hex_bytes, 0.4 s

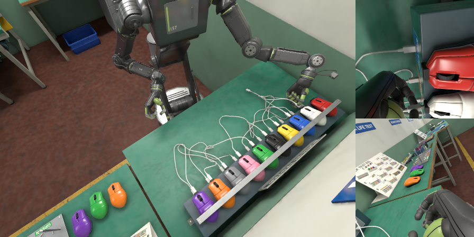R -134 753 424, 48 35 -80, -86 1 -51, 10, tips 18 29 106, 18 64 107, 6 43 74, -10 40 66, -22 39 60. L 549 751 462, -40 15 -91, 3 -98 -17, 0, tips 15 -36 106, 19 -54 109, 7 -45 63, -10 -43 56, -22 -42 51. Base. Camera 855, -5 87 48, 100 5 0

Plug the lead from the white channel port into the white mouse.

8008007FB800800800E5E80080080080080080080080080080080080080080080081E8028178158167C6FFF800800800800800800800800800800800800800800800800800800
